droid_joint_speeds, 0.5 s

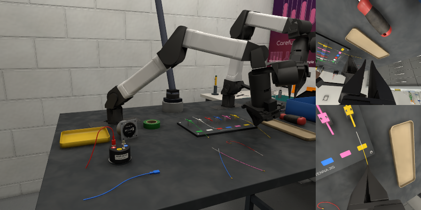R joints 42 54 49 65 75 58, 386 97 30, -3 31 -95, 26 92 30, 0. L joints -3 6 100 61 61 -67, 398 269 115, 21 -47 -86, 92 38 1, 13. Camera 859 -524 252, -87 45 -22, 46 89 0

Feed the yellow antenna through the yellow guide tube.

[0.02, -0.02, 0.03, -0.01, 0.00, 0.02, 1.00, 0.00, 0.00, 0.00, 0.00, 0.00, 0.00, 0.83]
